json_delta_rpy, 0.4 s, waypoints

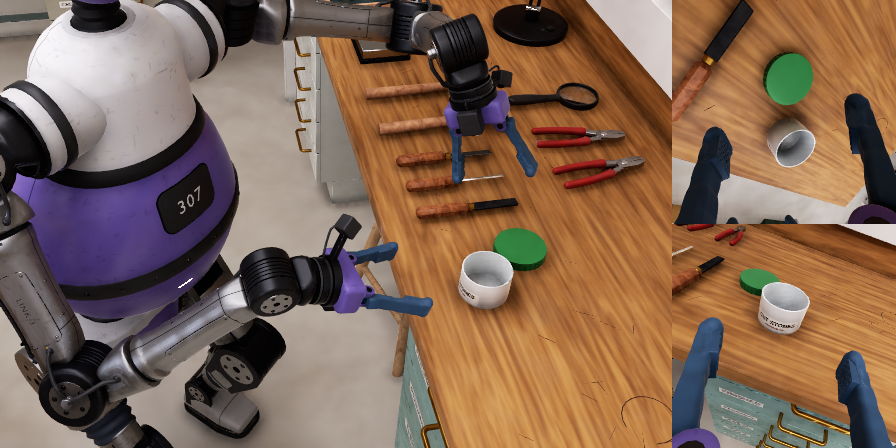R 536 48 82, 54 78 -32, 82 -57 0, 100. L 556 271 141, 41 1 -91, 89 22 40, 100. Camera 876 -639 903, -40 60 -69, 82 57 1

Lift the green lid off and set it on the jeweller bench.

{"done": true}
